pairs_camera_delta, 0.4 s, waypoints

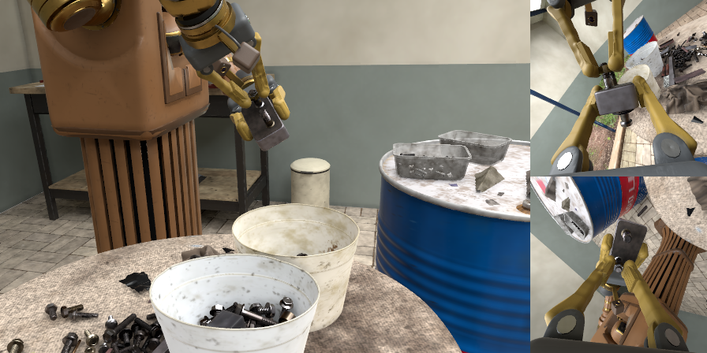R -20 -121 650, 39 50 77, -87 48 12, 13. L -4 -85 674, 12 41 -90, -86 50 12, 45. Camera 341, -3 -95 -32

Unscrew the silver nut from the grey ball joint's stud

R: position x=+0 y=+0 z=+0 rotation rx=-12.2 ry=-15.5 rz=-23.7 grip=-4 | L: position x=+0 y=-2 z=+0 rotation rx=-0.2 ry=+0.0 rz=+0.1 grip=-12
